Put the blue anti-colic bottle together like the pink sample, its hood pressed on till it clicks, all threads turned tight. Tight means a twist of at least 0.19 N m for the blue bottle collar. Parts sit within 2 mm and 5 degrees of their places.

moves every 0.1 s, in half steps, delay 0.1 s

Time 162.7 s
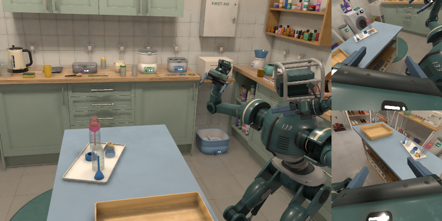C521 R567616649454543422412467534110e588663714 L621606540426541554567535565110e676648474

hold
R500498500 L500498500
R500490500e500490500 L500490500e500490500
R500480500e500480500 L500480500e500480500
R500470500e498470500 L500470500e500468498
R500462500e502462502 L500462500e498462500
R500452500e503452505 L500452500e496454501
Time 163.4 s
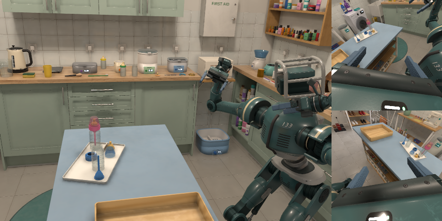C521 R567611649454543422412467533110e588657715 L621601540426541554567535565110e676642474

R500452500e503452505 L500452500e494456501
R500460500e502460502 L500462500e498462500
R500464500e502464500 L500464500e500464500
R500462500e498464498 L500462500e502460500
R500456500e498456500 L500456500e498454498
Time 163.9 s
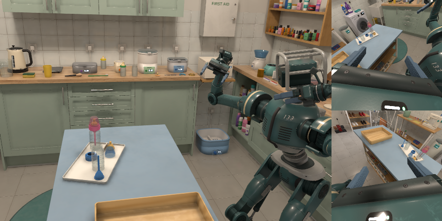C521 R567599649454543422412467533110e589646715 L621589540426541554567535565110e675631474

R500454500e500454500 L500454500e500454500
R500454500e500454500 L500454500e500454500
R500456500e500456500 L500454500e500454500
R500458500e500458500 L500458500e502458500
R500460500e500460500 L500460500e500460500
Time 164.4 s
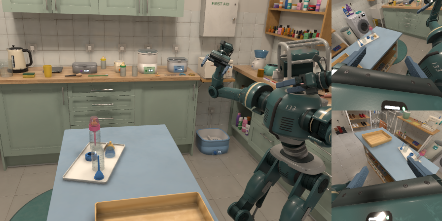C521 R567587649454543422412467533110e589634715 L621577540426541554567535565110e675619474

R500462500e500462500 L500462500e500462500
R500462500e500462500 L500462500e500462500
R500462500e500464500 L500462500e502462500
R500462500e498464498 L500462500e502462500
R500458500e500458500 L500458500e500458500
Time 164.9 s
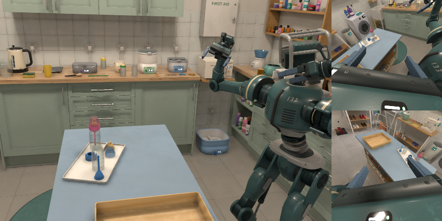C521 R567577649454543422412467533110e589623715 L621567540426541554567535565110e675608474

R500460500e498460500 L500460500e500458498
R500460500e500462500 L500460500e500460500
R500458500e500458500 L500458500e500458500
R500456500e500456500 L500456500e500458500
R500458500e500458500 L500458500e500458500
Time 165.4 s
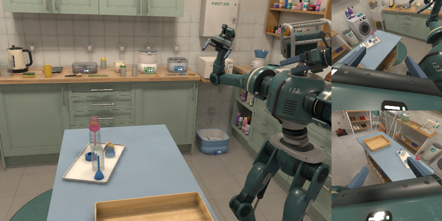C521 R567566649454543422412467533110e589612715 L621556540426541554567535565110e675597474

R500458500e500460500 L500458500e500458500
R500462500e497464497 L500462500e504460499
R500470500e495472495 L500470500e506468499
R500480500e497482495 L500480500e506478499
R500488500e498490498
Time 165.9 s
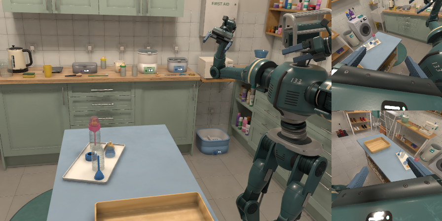C521 R567557649454543422412467534110e588604714 L621547540426541554567535565110e676588474

hold
hold
hold
L500498500
R500500500
B503499500
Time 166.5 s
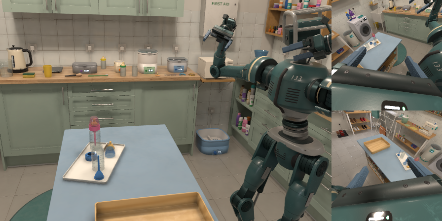C521 R567556649454543422412467534110e588604714 L621546540426541554567535565110e677588474

B511496501
B522492502
B533488502
B543485503
B551482503
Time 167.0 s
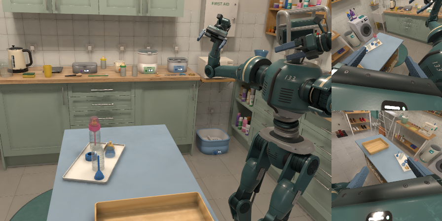C521 R554556647455543422412467533110e574604712 L608546538426541553567535566110e664588472

B557480504
B561478504
B563477505
B564477505
B564477505
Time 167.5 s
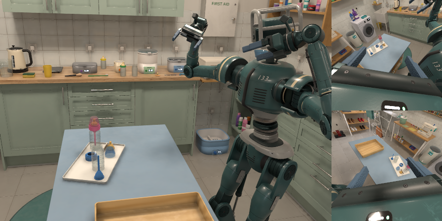C521 R519556640456543421411467532110e538604705 L576546532425541552566535567110e632588467

B561478504
B557480504
B550482503
B542485503
B533488502
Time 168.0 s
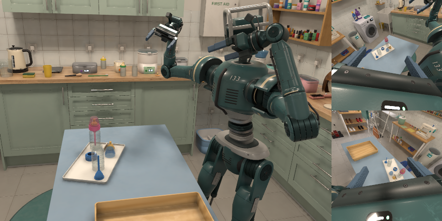C521 R489556633457543421411467530110e507604699 L546546526424541551565535568110e604588462

B523492502
B512496501
hold
hold
hold
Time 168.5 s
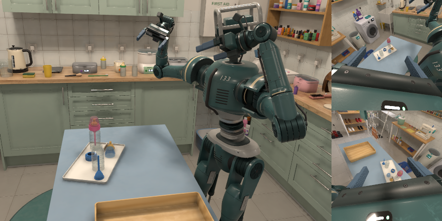C521 R483556632457543421411467530110e500604698 L541546525424541551564535568110e598588461

hold
hold
hold
hold
L491510502500500498460
